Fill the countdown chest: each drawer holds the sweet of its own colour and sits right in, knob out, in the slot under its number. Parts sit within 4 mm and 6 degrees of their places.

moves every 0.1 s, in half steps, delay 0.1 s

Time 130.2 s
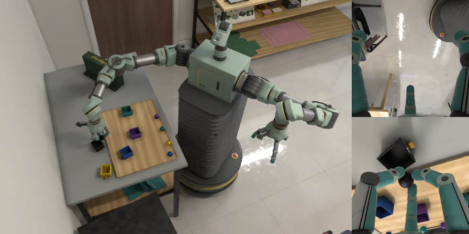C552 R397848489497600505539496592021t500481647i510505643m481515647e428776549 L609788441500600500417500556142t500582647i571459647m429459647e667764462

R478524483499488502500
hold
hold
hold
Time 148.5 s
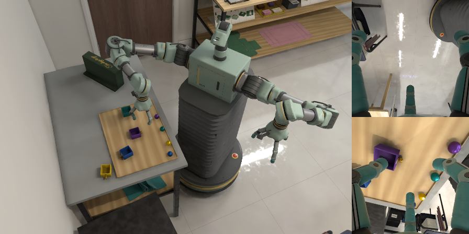C552 R463838511497600496599504516082t500450647i542524646m457524647e424763568 L609788441500600500417500556142t500582647i571459647m429459647e666764462

R598530388507496494500
R599532392508496493500
R601534397509496495500
R601536406509498495500e580530362
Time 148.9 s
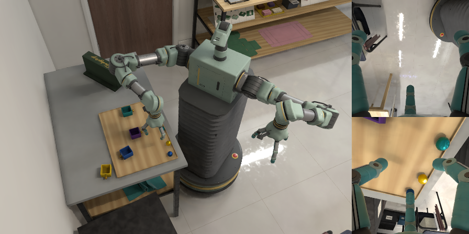C552 R481844491500600502598499519082t500450647i542524646m457524647e434767539 L609788441500600500417500556142t500582647i571459647m429459647e666764462

R598538415509498495500
R576538432507498496500
R548538450505498496500
R523526472
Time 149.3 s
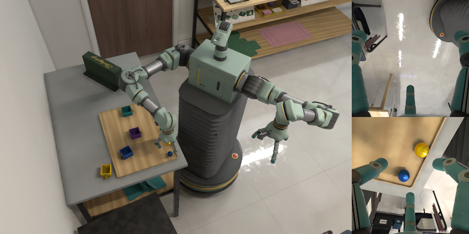C552 R496851477502600508598496520082t500450647i542524646m457524647e447773521 L609788440500600500417500556142t500582647i571459647m429459647e666763462

hold
hold
hold
hold
